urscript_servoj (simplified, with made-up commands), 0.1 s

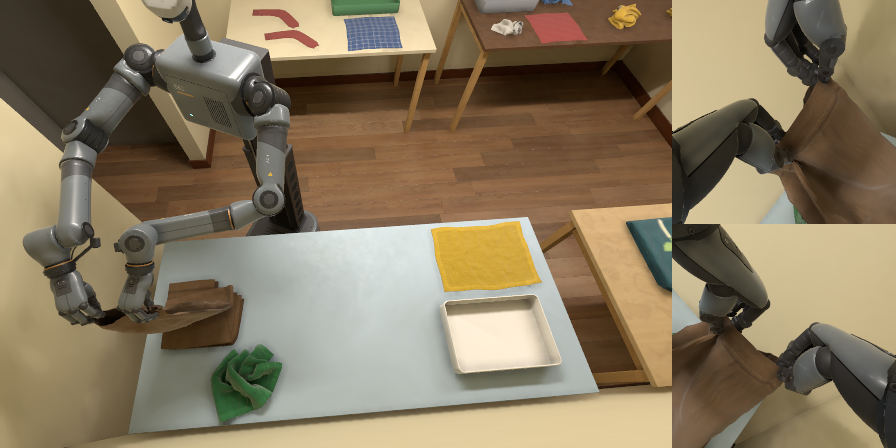R joints 72 27 -58 60 73 -40 -2, 782 16 450, 21 17 -96, 69 68 27, 0, tips 16 45 121, 24 54 124, 6 54 123, -13 50 121. L joints 53 31 -50 84 12 -77 61, 731 121 424, 21 17 -96, -96 -13 -23, 1, tips 14 -35 124, 24 -51 125, 6 -54 127, -13 -48 121. Torso joints 909. Base. Camera 720 690 1329, -43 -18 -88, -37 93 0
right: servoj([1.2599, 0.4738, -1.0117, 1.0427, 1.2696, -0.7019, -0.0390])
right: rq_move(255)
right: set_thumb([0.016, 0.045, 0.121])
right: set_index([0.024, 0.054, 0.124])
right: set_middle([0.006, 0.054, 0.123])
right: set_ring([-0.013, 0.050, 0.121])
left: servoj([0.9236, 0.5467, -0.8776, 1.4613, 0.2155, -1.3385, 1.0632])
left: rq_move(252)
left: set_thumb([0.014, -0.035, 0.124])
left: set_index([0.024, -0.051, 0.125])
left: set_middle([0.006, -0.054, 0.127])
left: set_ring([-0.013, -0.048, 0.121])
set_torso([0.909])
set_base([0.000, 0.000, 0.0000])

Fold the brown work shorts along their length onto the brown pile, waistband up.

right: servoj([1.2680, 0.4559, -1.0040, 1.0105, 1.2886, -0.6984, -0.0604])
right: set_thumb([0.021, 0.068, 0.109])
right: set_index([0.022, 0.037, 0.116])
right: set_middle([0.006, 0.047, 0.120])
right: set_ring([-0.013, 0.051, 0.121])
left: servoj([0.9378, 0.5445, -0.8802, 1.4443, 0.2233, -1.3445, 1.0457])
left: rq_move(255)
left: set_thumb([0.021, -0.071, 0.107])
left: set_index([0.022, -0.029, 0.114])
left: set_middle([0.006, -0.040, 0.119])
set_base([0.000, 0.000, -0.0005])
